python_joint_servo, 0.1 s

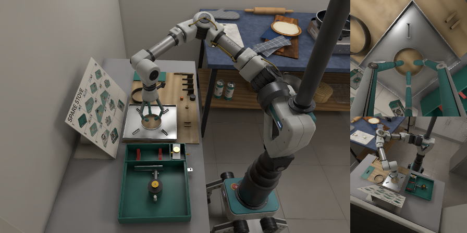R joints 127 50 -125 94 -73 77 117, 577 -250 56, 0 0 -100, -16 99 0, 32, tips 0 -22 199, 19 11 200, -19 11 200. Torso joints 226. Base. Camera 563 550 963, -9 -66 -75, -100 9 4
arm.servo_j([2.225, 0.871, -2.181, 1.637, -1.281, 1.339, 2.044])
arm.gripper.move(0.032)
arm.move_thumb(0.000, -0.022, 0.199)
arm.move_index(0.019, 0.011, 0.200)
arm.move_middle(-0.019, 0.011, 0.200)
torso.move(0.226)
base.move(0.000, 0.000, 0.000)

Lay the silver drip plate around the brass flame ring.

arm.servo_j([2.211, 0.872, -2.185, 1.640, -1.290, 1.323, 2.046])
arm.move_thumb(0.000, -0.023, 0.199)
arm.move_index(0.020, 0.012, 0.200)
